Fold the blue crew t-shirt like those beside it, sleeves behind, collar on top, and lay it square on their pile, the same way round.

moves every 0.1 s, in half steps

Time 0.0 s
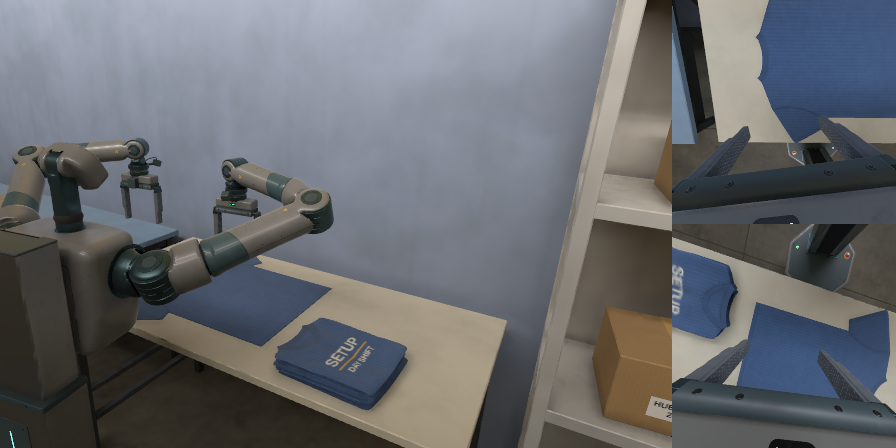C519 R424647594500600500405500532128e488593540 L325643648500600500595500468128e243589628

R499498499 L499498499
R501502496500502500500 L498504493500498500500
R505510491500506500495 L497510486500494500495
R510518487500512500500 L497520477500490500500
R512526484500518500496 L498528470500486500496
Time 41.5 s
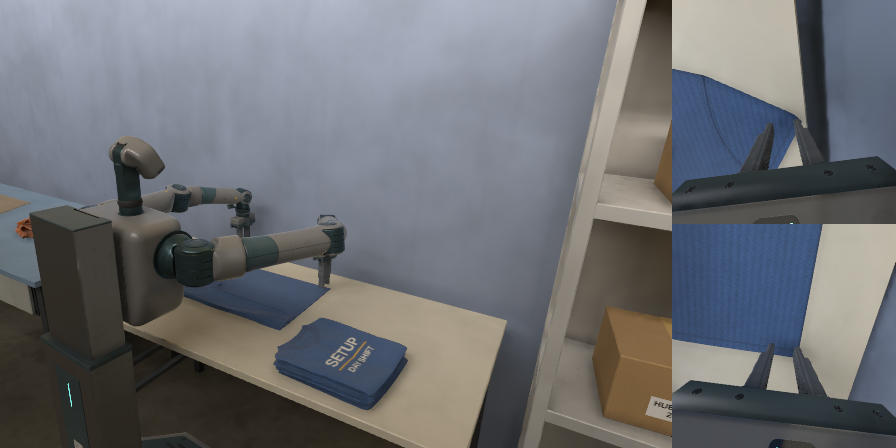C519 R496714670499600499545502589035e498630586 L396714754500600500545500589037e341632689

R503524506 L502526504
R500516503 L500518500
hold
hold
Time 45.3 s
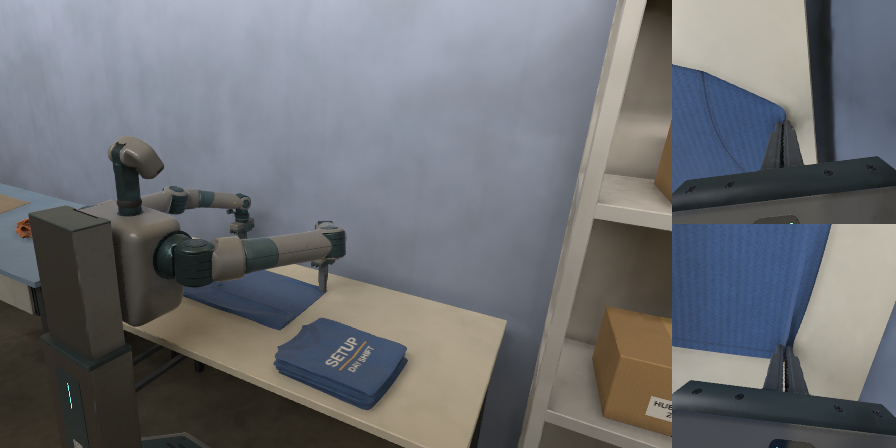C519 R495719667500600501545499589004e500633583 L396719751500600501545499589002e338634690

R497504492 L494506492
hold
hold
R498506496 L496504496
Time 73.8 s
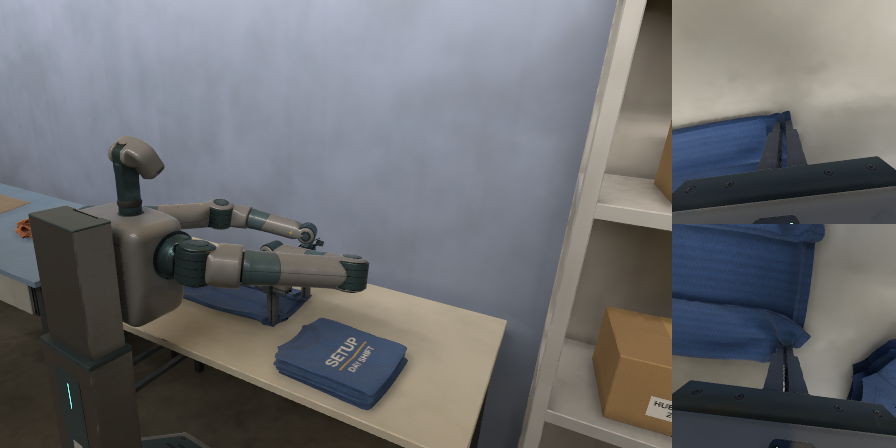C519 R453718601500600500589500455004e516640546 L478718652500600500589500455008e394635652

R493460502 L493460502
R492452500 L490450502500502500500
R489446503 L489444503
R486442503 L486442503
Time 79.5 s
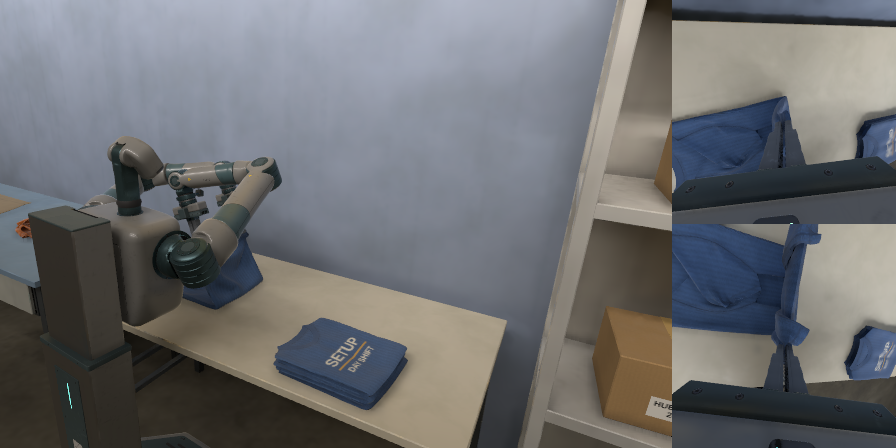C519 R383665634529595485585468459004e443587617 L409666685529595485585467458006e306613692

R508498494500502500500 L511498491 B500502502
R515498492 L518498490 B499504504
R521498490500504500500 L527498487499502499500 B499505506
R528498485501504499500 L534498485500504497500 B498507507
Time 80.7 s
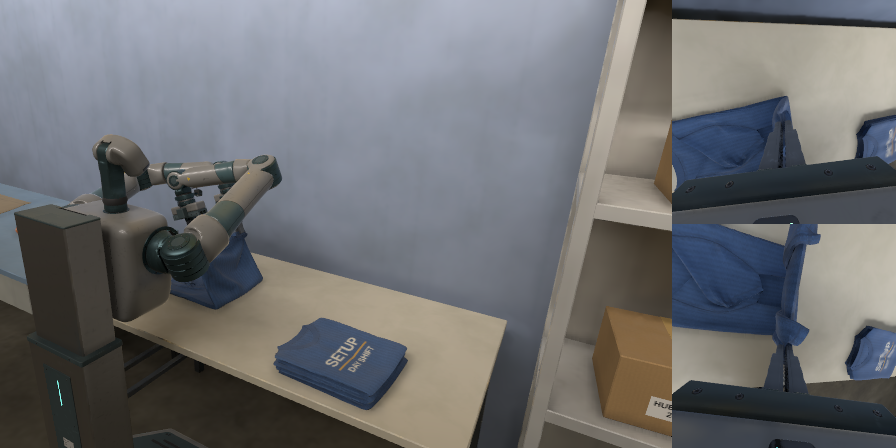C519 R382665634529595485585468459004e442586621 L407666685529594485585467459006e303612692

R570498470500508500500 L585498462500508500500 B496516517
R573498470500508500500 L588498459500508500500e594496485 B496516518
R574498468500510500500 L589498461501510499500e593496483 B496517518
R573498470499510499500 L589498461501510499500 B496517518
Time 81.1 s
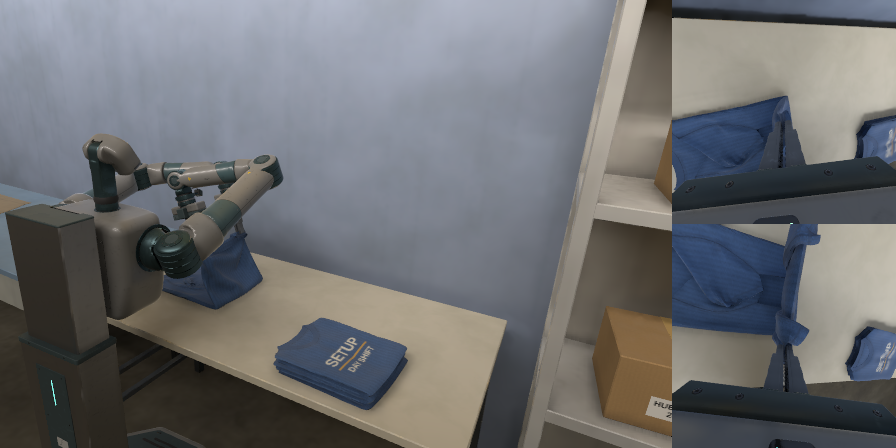C519 R382665634528595486586468460004e443586623 L408666685529594485585467459006e304611690

R571498468499510499500 L588496462501510499500 B497517518
R570498470499510499500 L587496461501508499500 B497517518
R570498470500508500500 L585498462501508499500 B497517517
R567498473500508500500 L582498462501508499500 B496516516
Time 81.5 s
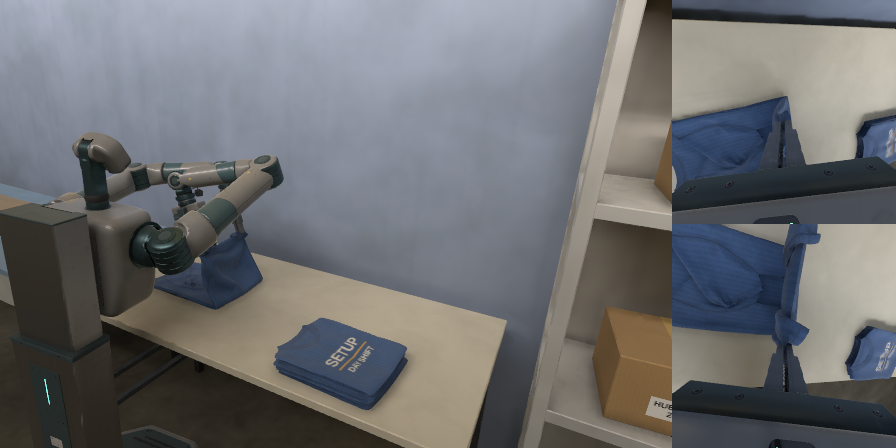C519 R382665634528595485586468460004e443586623 L408666685529594485585467459006e304611687

R563498471501508499500 L578498464500508500500 B496515516
R560498474499508499500 L574498465500508500500 B497514515
R556498476499508499500 L568498468 B497513514
R552498480499506499500 L563500474501506499500 B498511512
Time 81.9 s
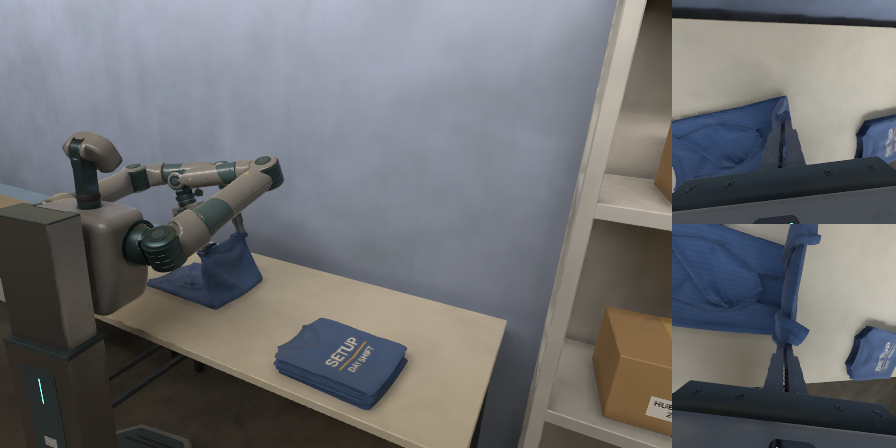C519 R382665634529595485586468459004e444587623 L408665685529594485585467459006e305611683

R546498480500506500500 L556498476501506499500 B498510511
R540498480501506499500 L549496477501506499500 B498509510
R535498483 L543498480 B498508509
R527498487 L533498482 B499507507
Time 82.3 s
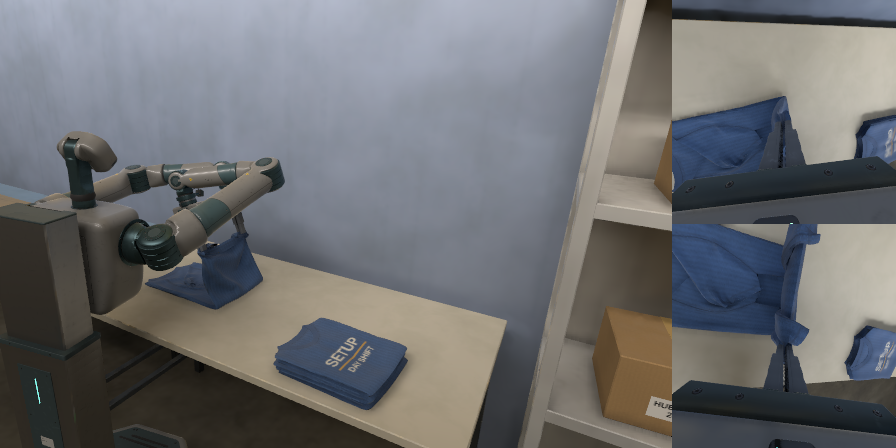C519 R383665634529595485585468459004e444588622 L409666684529594485585467459006e306612680

R521498490499502499500 L525498488501502499500 B499505505
R514498494 L517498491 B499503503
R507498496500502500500 L510498495500502500500
hold
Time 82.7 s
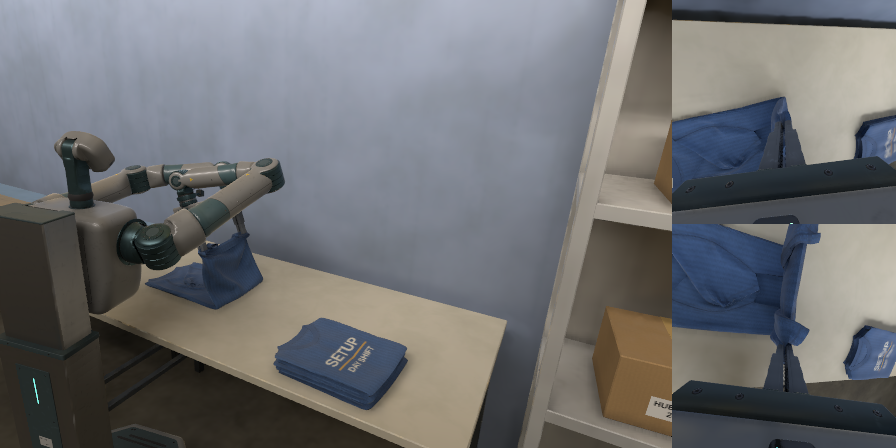C519 R384665633529595485585467459004e445588621 L410666684530594485585467459006e307612679

hold
hold
hold
hold
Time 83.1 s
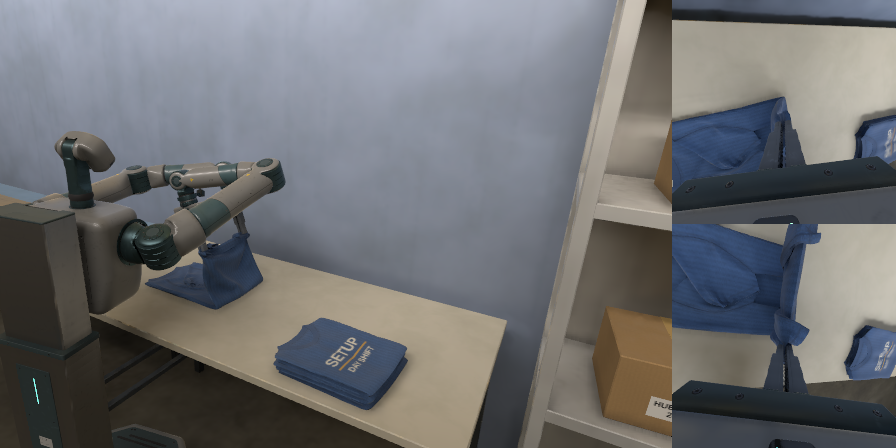C519 R384665633529595485585468459004e445588621 L410666684529594485585467459006e307612678

hold
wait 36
R482496505500500497500 L480494506500500497500
R465496514498500496500 L461492515
R451498520498500493500 L447496521498498496500
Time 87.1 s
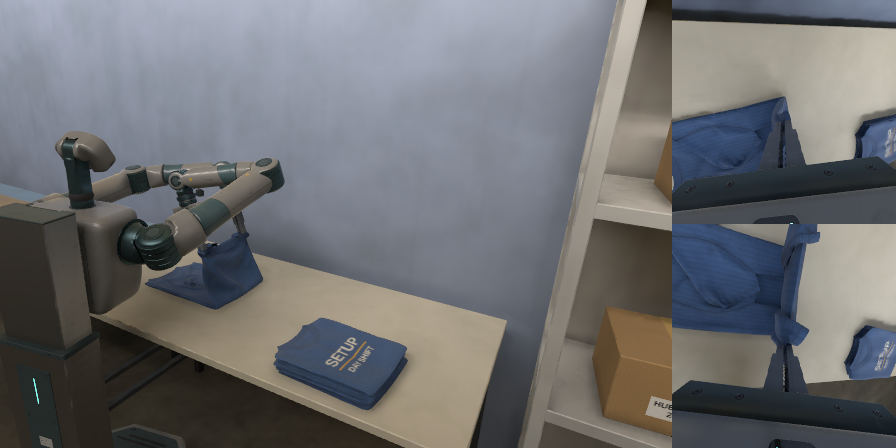C519 R383665634529594485585467459004e443588623 L409665685530594485585467459006e305612679

R444504524497500492500 L440500526497498494500
R443508526497500492500 L440508526496500493500
R440514526496500493500 L440512526496500493500
R436518527496500493500 L436518527496500493500
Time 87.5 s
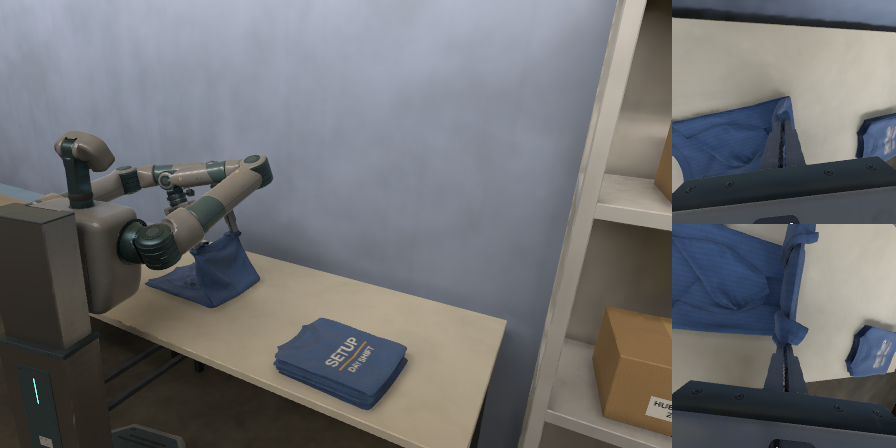C519 R374666638533593483583463460004e432588631 L399666689533593483584463460006e294614684

R430522530496500493500 L430520530496500493500
R426526532497498492500 L426526532495500490500
R425532533495498490500 L425532533495500490500
R425538533495498490500 L425538533494500489500
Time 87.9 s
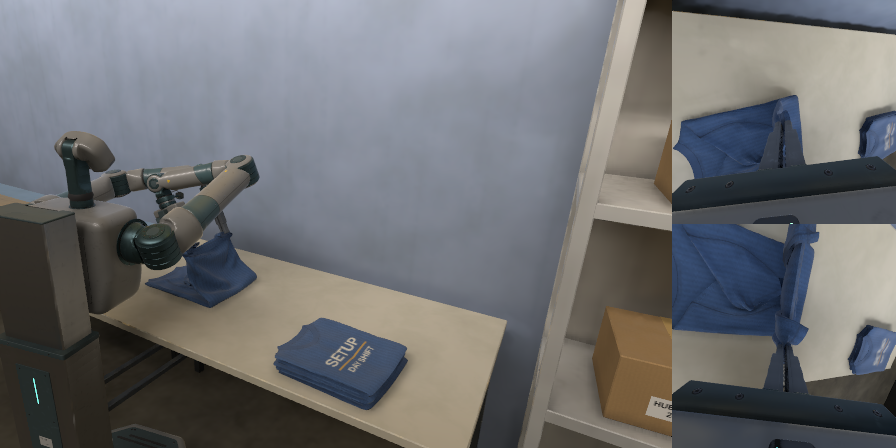C519 R364670643537591481582458461004e418590640 L390670694537591482582459461006e280620687

R425542533495500490500 L425542533494500489500
R426548532495500490500e398526541 L426548532493500490500
R430554530495500490500e389512533 L427554530494500492500
R434558529495500490500e390516529 L434558529494500492500
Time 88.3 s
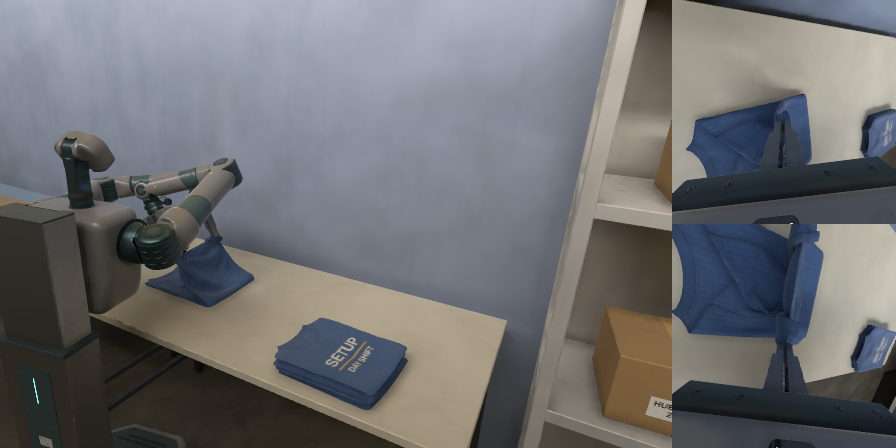C519 R351678649543587477579451463004e401594647 L376678700543588478579452462006e267628689

R439560527497500489500 L439560527495500490500
R444564524497498492500 L445564523494500489500
R451566523497498492500 L451566523494500489500
R458568518497498492500 L458566518494498489500e453556491
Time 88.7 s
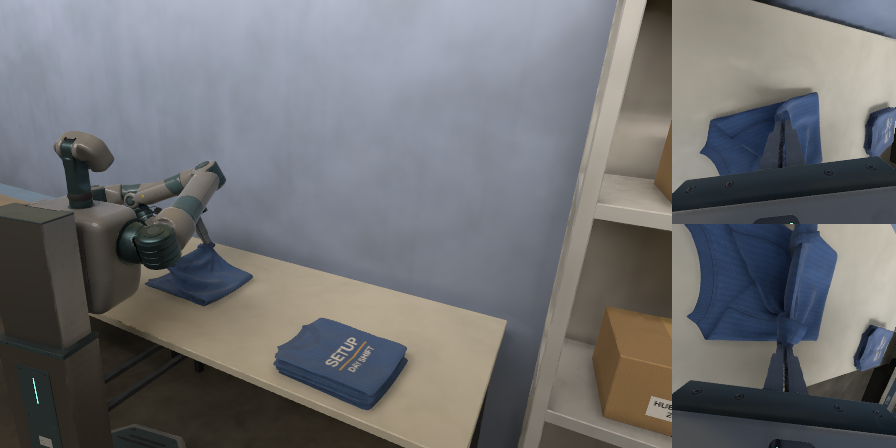C519 R341688653548584475576446464004e385600651 L367688704548584475576446464005e256637688

R464566515495500490500 L464566515495498490500e462550491
R471564511495500490500 L471564511495500490500
R476562508497500492500 L475564509497500492500
R483560506497498492500 L482560508497500492500
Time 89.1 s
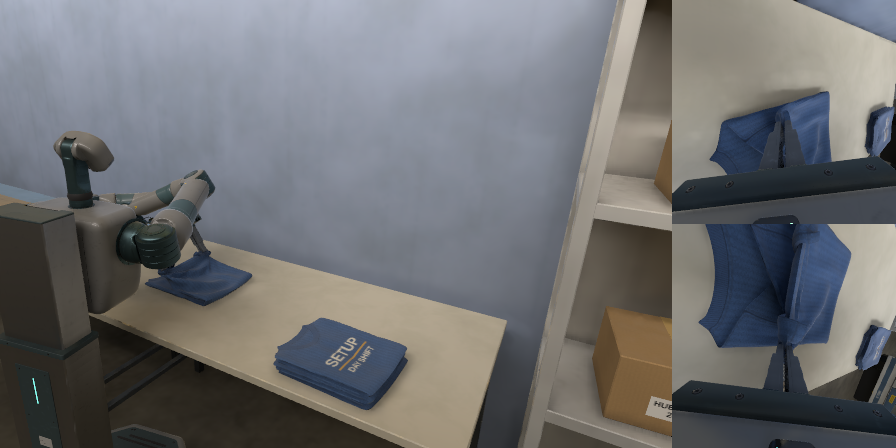C519 R335699656553580473573441466004e375610653 L361699707553581473573441466005e250645687

R487556505498498493500 L486556503497500492500
R490552502498500493500 L490550502
R493546502497500494500e477556503 L493544502497500494500
R497540500498500496500e483552503 L497540500497498494500
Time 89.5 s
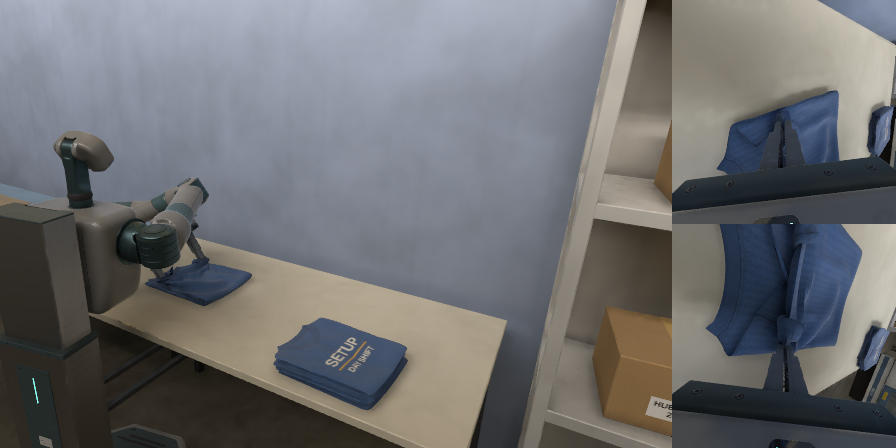C519 R334707657556578472571438467004e369617654 L359707708555578472571438467005e247652685

R500532500498500496500e487544502 L500532500
R500520497e492526500 L500522497
R500510497 L500508497500500497500
hold
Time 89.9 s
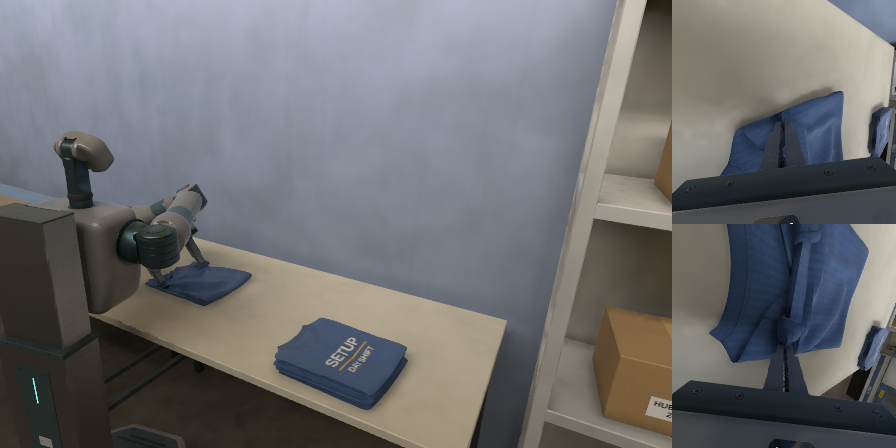C519 R333712657557577471569436468004e367622654 L359712708557577471570436468005e247655684

hold
hold
hold
R507496496500500500512 L507498496499500501511
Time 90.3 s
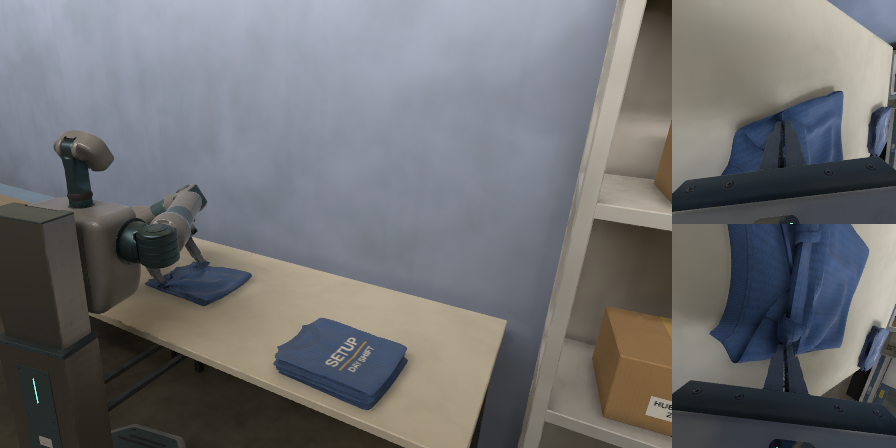C519 R333713657558577471569436468004e367623654 L359712708558576471569435468005e247655684

R511496491500500500528 L513498493500500503527
R515494490 L518496490
R515494490 L517494488
R513494493 L512494490
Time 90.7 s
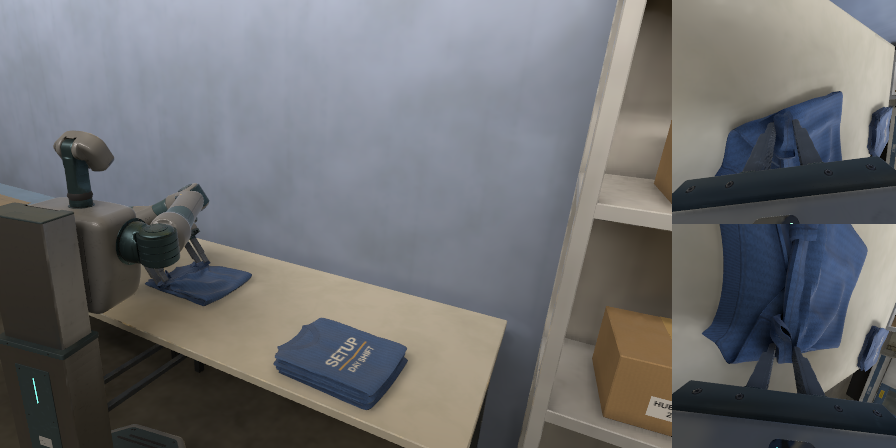C519 R335712656558577471569436468032e369622654 L361712707557577471570436468032e249655684

L505496494
R499500499502500504500 L497500500501500501500
R492502503503500508500 L490502505503500506500
R482504508506500511500 L482502508506500511500
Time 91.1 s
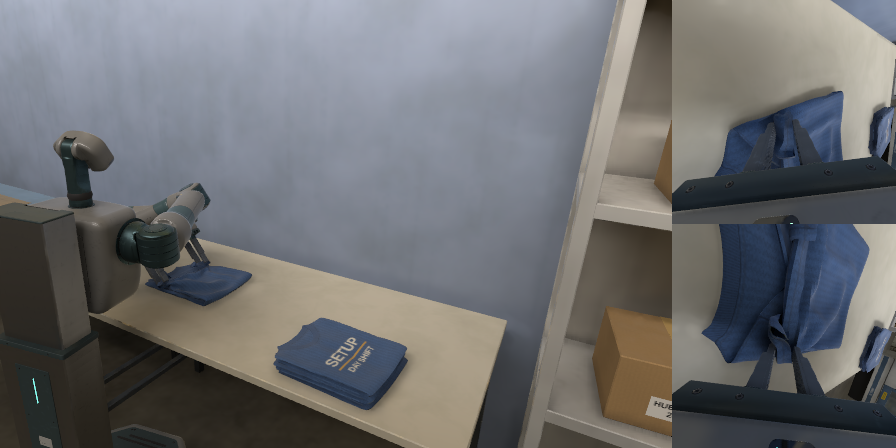C519 R335712656556578472570437467032e370621654 L361712707556577471570437468032e249655684

R476504511508500515500 L476502511508500515500
R468504514509500517500 L471502514509500520500
R465502517510500521500 L465502517510502521500
R461500518512500522500 L461500518512500522500
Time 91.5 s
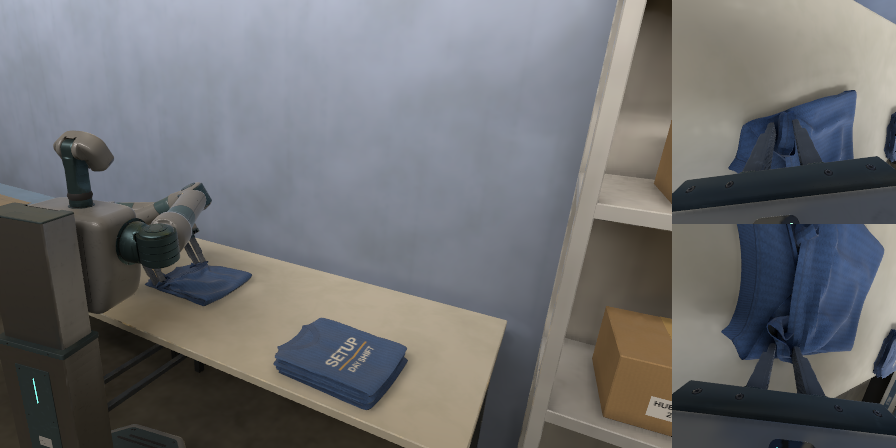C519 R330713659548584476576446464032e372621654 L356713710548584475577446464032e249651685

R460498520512500522500 L458498518512500522500
R460496520512500522500 L458496518512500522500
R460494520512500522500 L460492520512500522500
R461488518511500524500 L461488518512500522500
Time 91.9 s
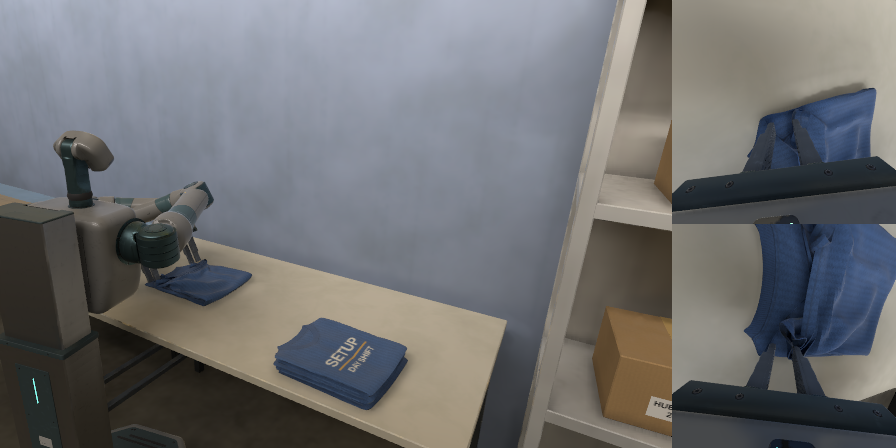C519 R323713662537591481582458461032e374619654 L349713713537591481582458462032e248646686

R466482515512500522500 L465482517511500524500
R472474512512500522500 L472474512511500524500
R479466508512500522500 L480466509511500524500
R489460506511500524500 L489460503513500524500
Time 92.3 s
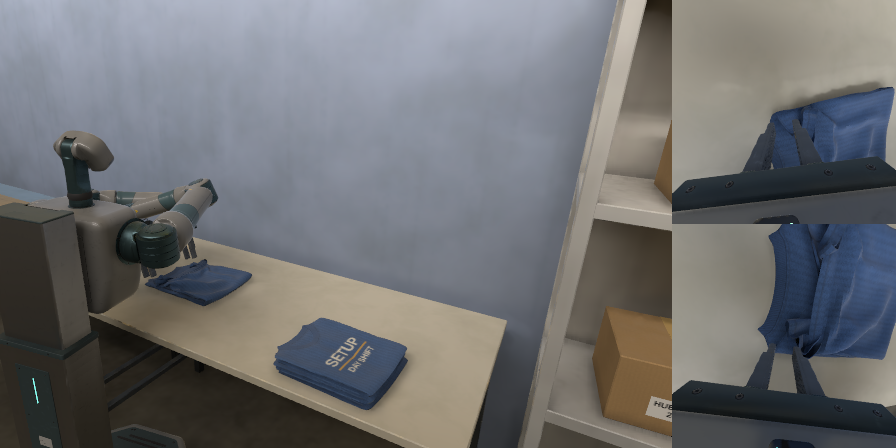C519 R318709664526596487587471459032e378616654 L344709715525596487587471460032e250639688

R494460500511500524500 L496458499512500522500e534446508
R501470499509500517500 L500468497509500517500e528462505
Le521476504
R500492497
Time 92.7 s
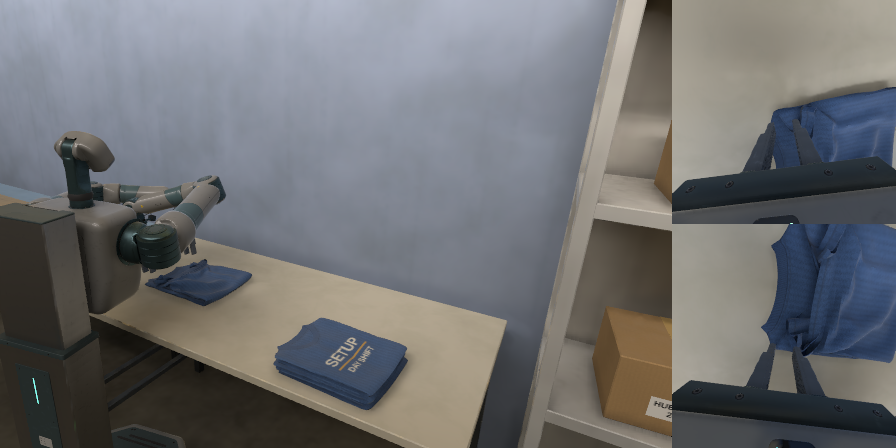C519 R318704665517598492589481458032e386613653 L344704715517598491589481458032e254632689

hold
hold
hold
R503498497
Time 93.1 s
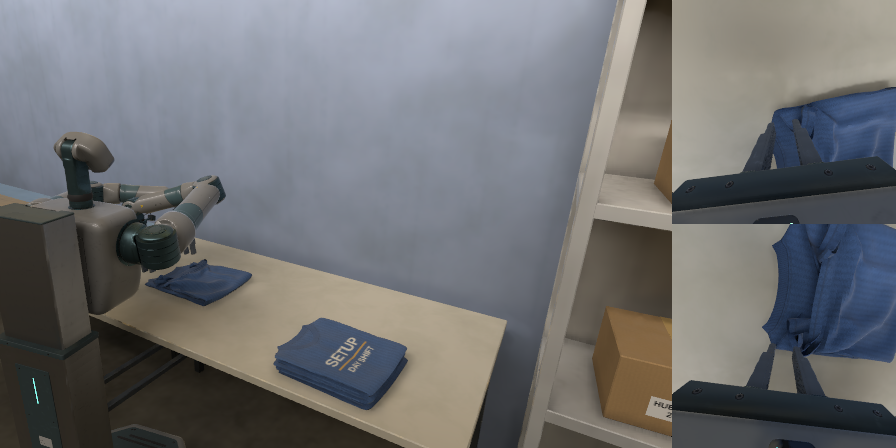C519 R318704665517598492589481458032e386613653 L344704715517598491589481459032e254632689

hold
R504498498
hold
R504498496
hold
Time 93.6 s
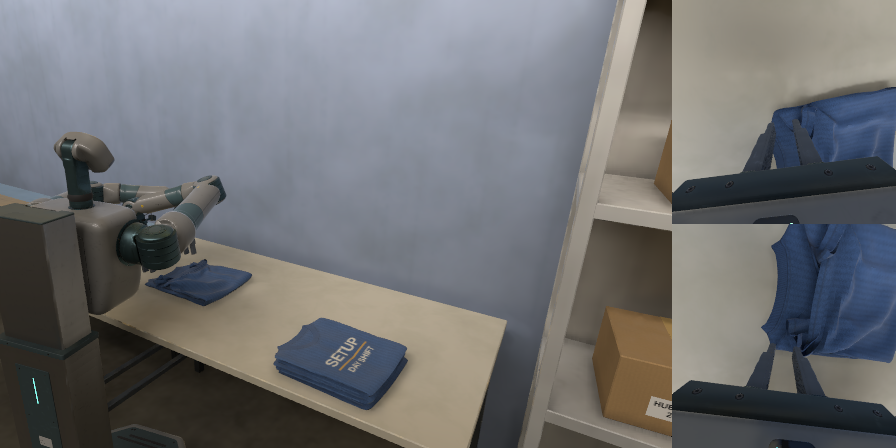C519 R318704665517598491589481458032e386613653 L344704715517598491589481459032e254632689

hold
hold
R511496497500500503500 L510496493501502501500
R522496494502500504497 L519494485503502503497
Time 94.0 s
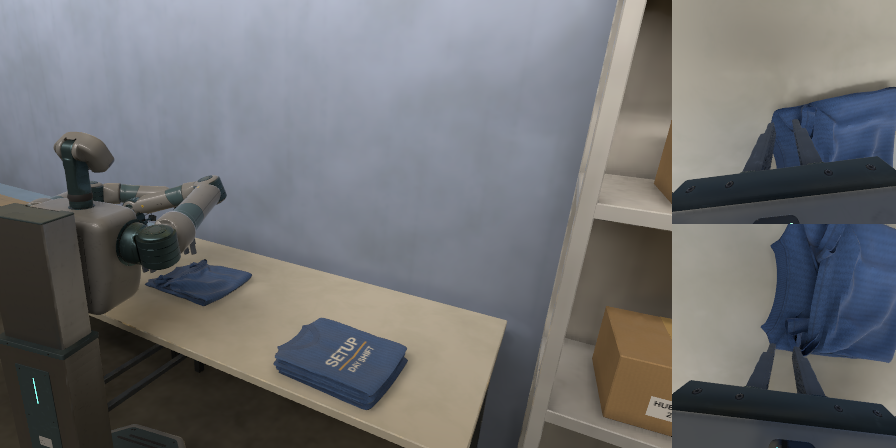C519 R319704664517598491589481458030e387613653 L344704715516598491589481458032e254632689

R536494488503502506500 L532492475503502506500
R546492483503502506500 L540492469503500506500
R553492482504502507500 L547492465503500508500
R559494481505500510496 L548494463505500510496
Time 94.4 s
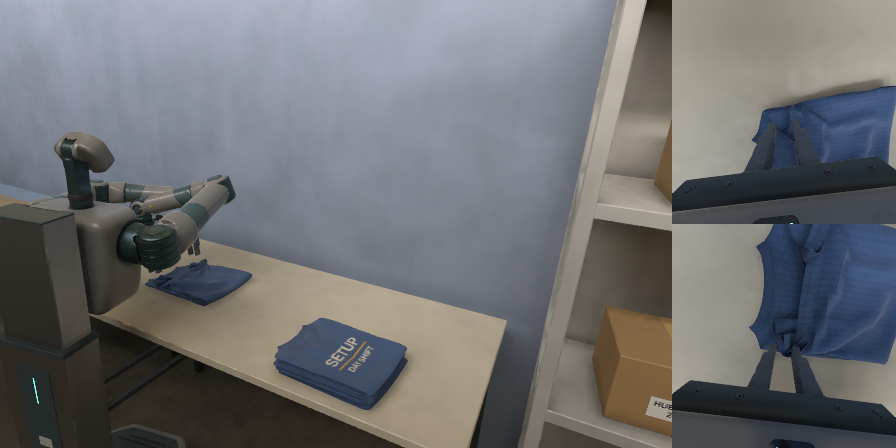C519 R326703662513599493589485457025e395612652 L351703711513599493589485457025e260630689

R562496481505500510500 L553496462506502511500
R565500481505502513497 L554498460506502511497
R562504481506502511500 L553502462507502513500
R558508483507502513500 L548508463507502513497
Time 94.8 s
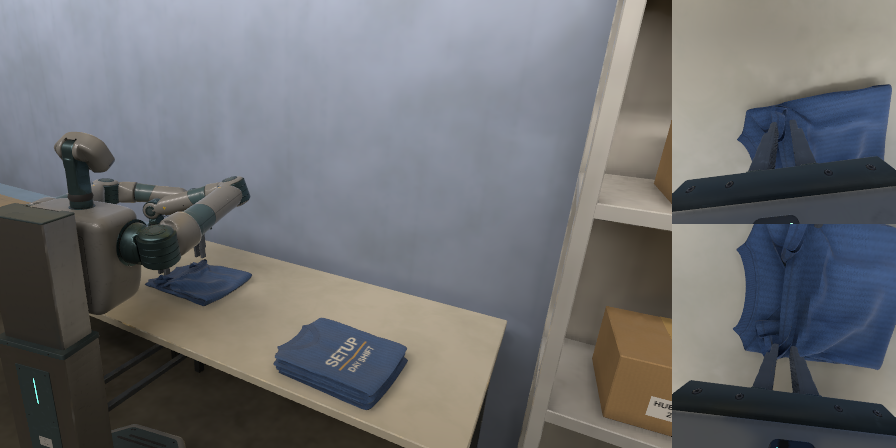C519 R336704660507600496590493456022e410611648 L359704705506600496590493456019e271629689

R550514484506502511500 L543514466507502513500
R546518486505502513495 L537518469507502513500
R538524489505502513500 L530522474507502513500
R531528491505502513500 L525526479509502511495
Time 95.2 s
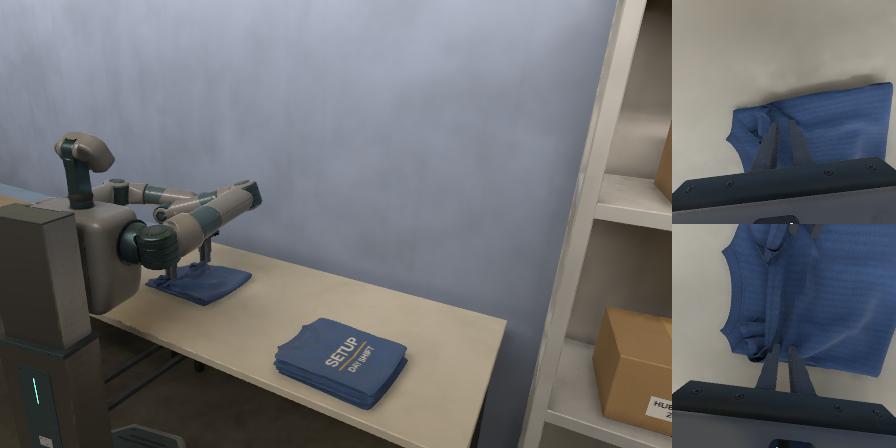C519 R343706658501600501590499456017e421613644 L364706701499600498589500455019e282628687

R524530492503502514500 L518530484509502508500
R517532494502502513497 L514530488510502507500
R511530497500502511500e541530483 L508530491509502505500
R506528497500502511500e529528486 L504528496509500503500
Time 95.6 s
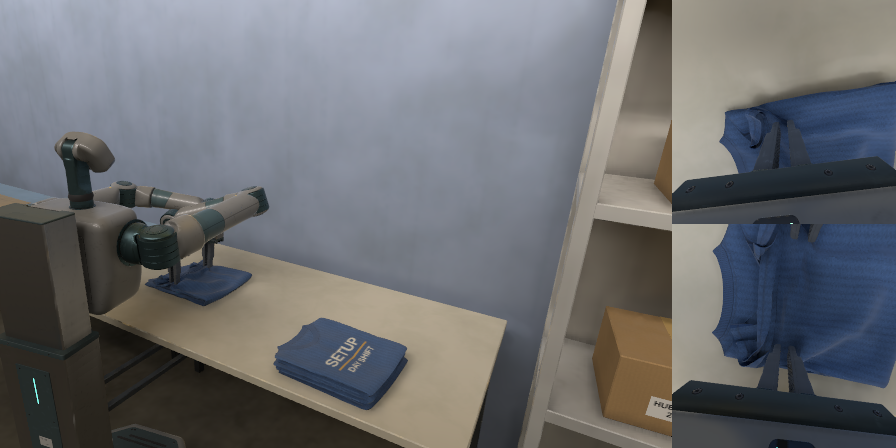C519 R346711657496600505589506455014e428618641 L367711699493600501589507455014e289630686

R503526497 L501526496507500501500
R500522497 L499522499
R499514499 L499514499506502497497
hold
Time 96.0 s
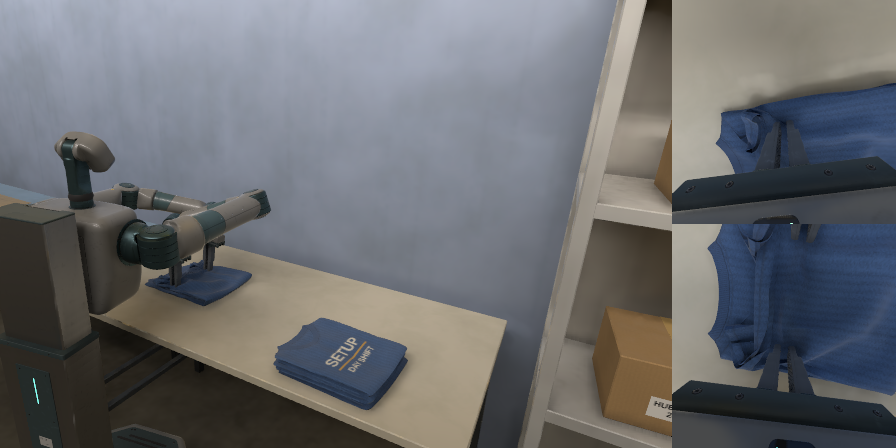C519 R346715657494600506589508455014e430620641 L368715699490599502589510455011e291632685

hold
hold
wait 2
L499500499505500494503
hold
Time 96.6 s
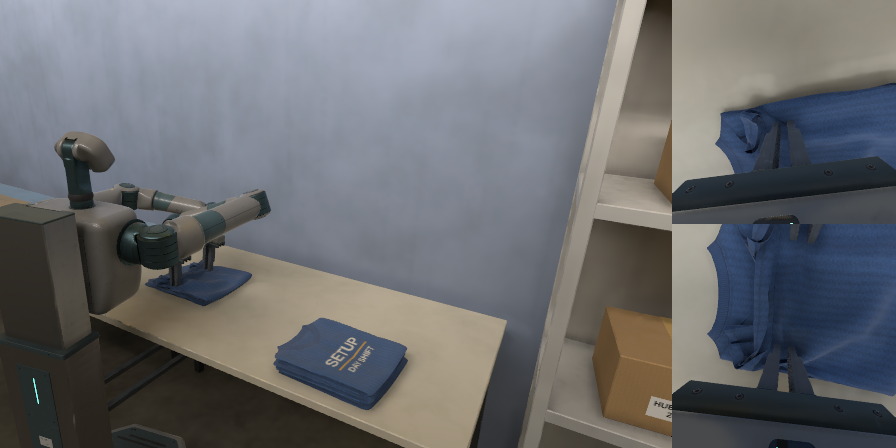C519 R346715657494600506589508455014e430620641 L368715699490599502589510455014e292632685

hold
L500500500504502496497
hold
hold
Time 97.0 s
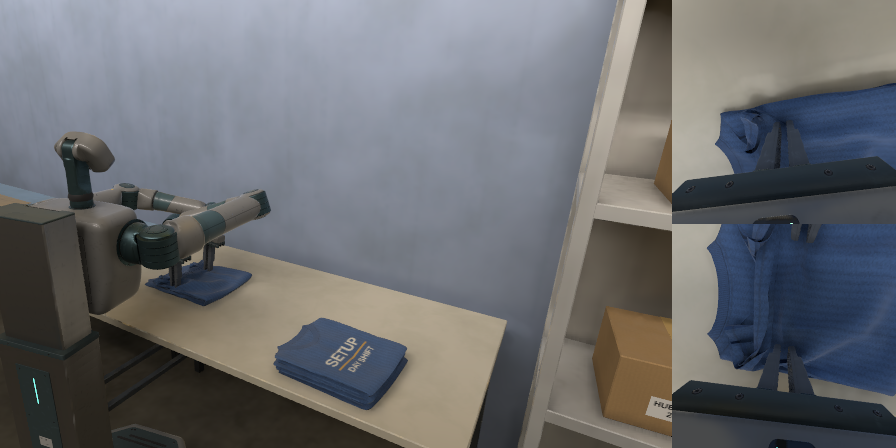C519 R346715657494600506589508455014e430620641 L368715699490599502589510455011e292632685

hold
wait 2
L499500499505502494503
R499502499 L499502499
L499504499
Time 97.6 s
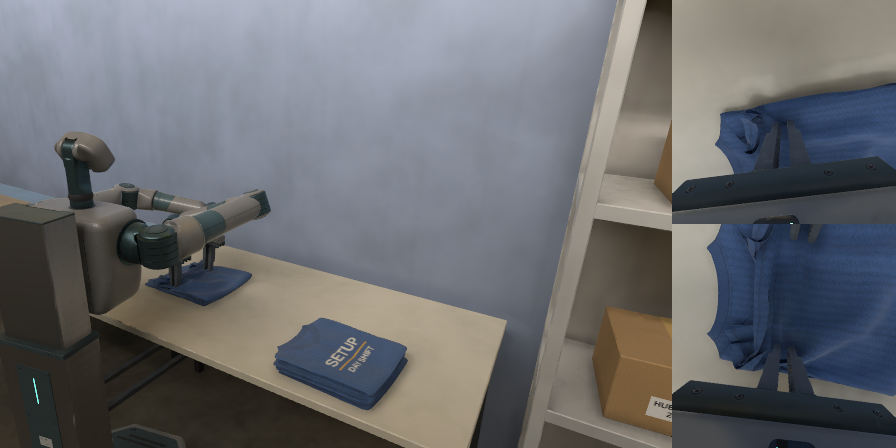C519 R346715657494600506589508455014e430620641 L368715699490600502589509455014e291632685

R499504499 L499504499504500496497
L497504500
hold
R499502499 L499502499
R499502499 L499502499
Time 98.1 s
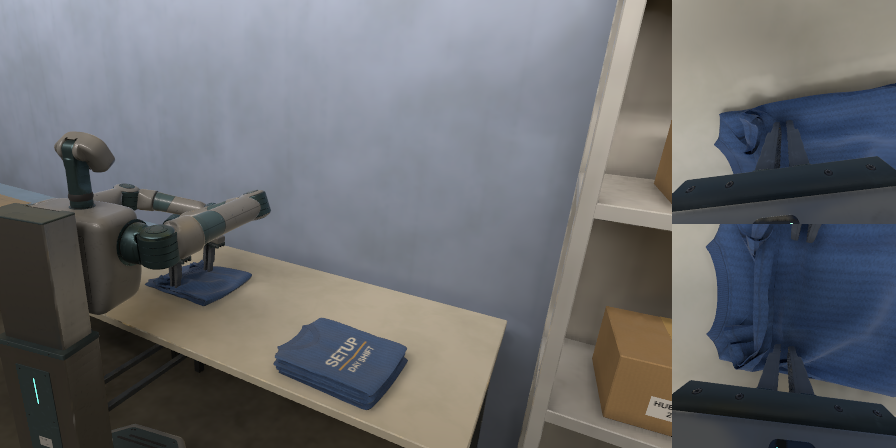C519 R346716657493600506589508455014e430621641 L368716699490600501589509455012e292633685

L499504499
R499502499
R499502499
R499502499 L497502500
R499502499
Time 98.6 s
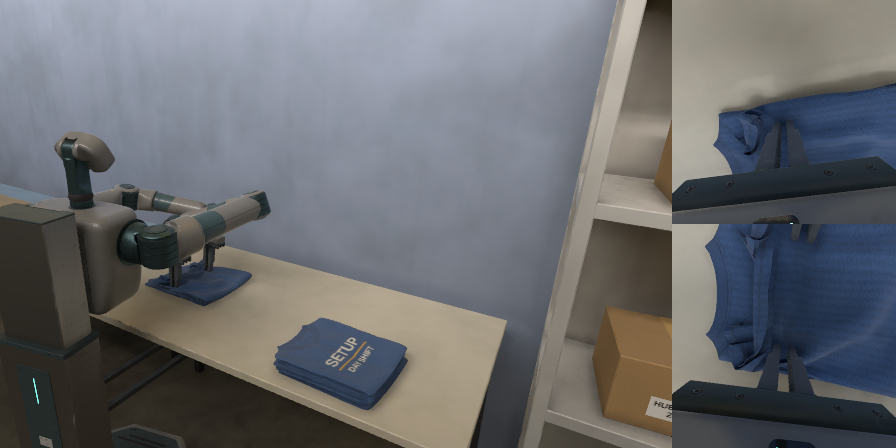C519 R346716657493600506589508455014e430621641 L368716699490600501589509455012e292633685

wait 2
L497502500
R499502499499500501500 L497504500501502499500
R499502499501500501500 L497504500499502499500
R499504499504500498500 L497502500497502500500
L497502500497502500500
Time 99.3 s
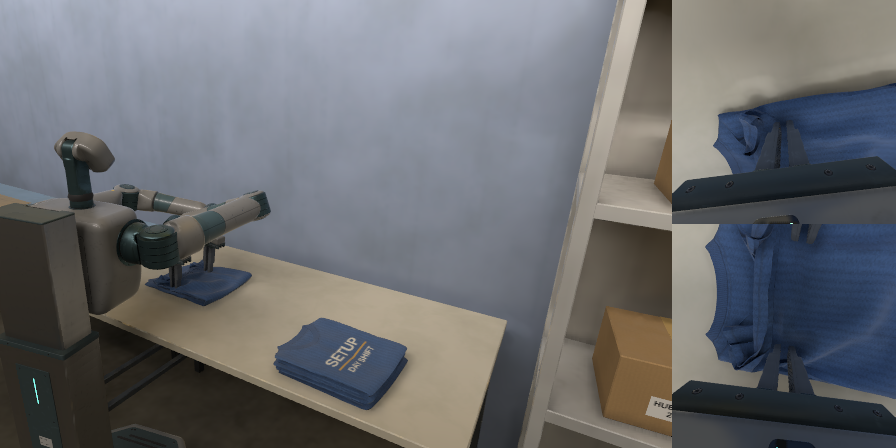C519 R347717657494600507589509455014e430622641 L368717699490600500589509455012e292633685

hold
L497504500
hold
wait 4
R496502502501500499509 L494502500500500500510
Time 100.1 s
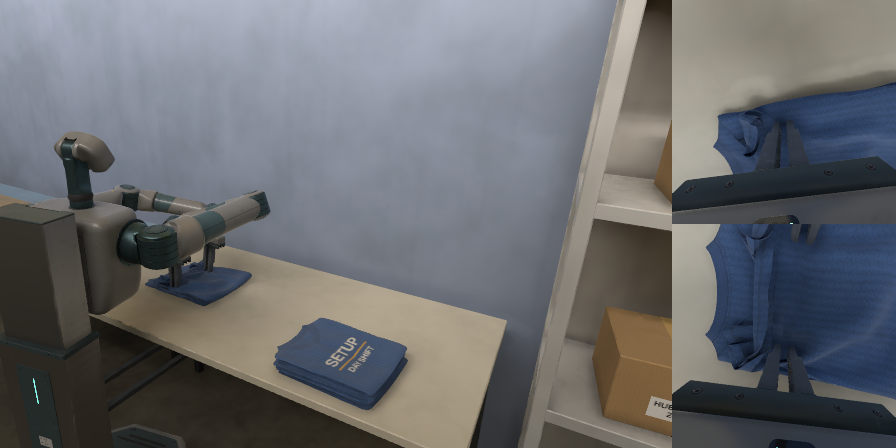C519 R346717657494600508589509455014e429622641 L368717699490599500588509454012e292633685

R492502503 L490502502
R487502505501500499515 L487502505500500500515
R487500505500500500500 L485502505
R486500506500500500509 L485502505499498501510
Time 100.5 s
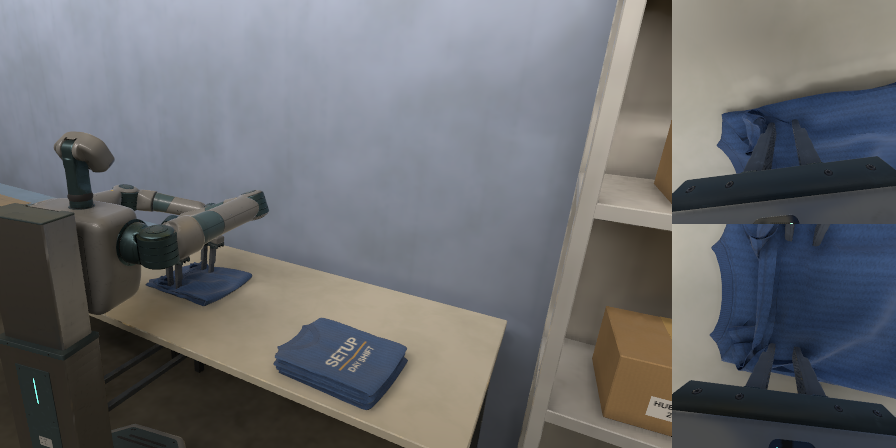C519 R345717658495600508589508455033e428621642 L367717699490600500588509454031e291633685

R485500505 L483502506
R485502505500500500510 L483502506499500501510
R483502506 L482502508500500500500
R483502506500500500510 L482502508500500500509
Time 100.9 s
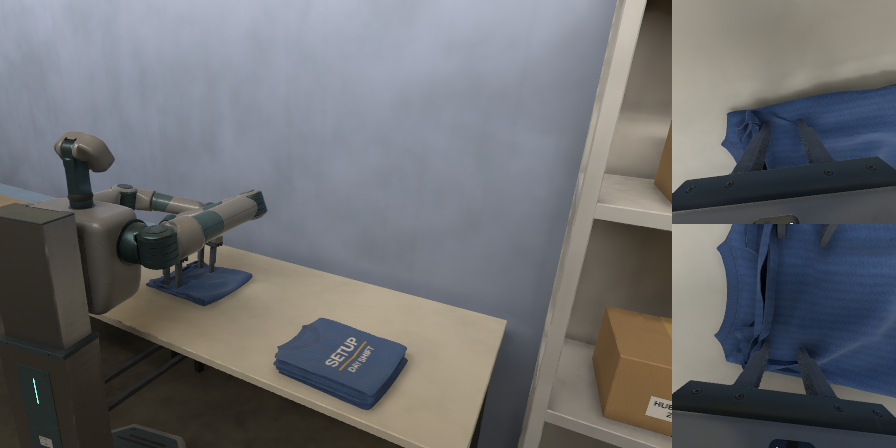C519 R343716659495600508589508455052e426622643 L365716700490599499588509454051e289633686

R483500506 L482502508
R485500508501500501509 L483502506500500500510
R485500508 L483502506
R485500508501500501510 L483502506501500501509
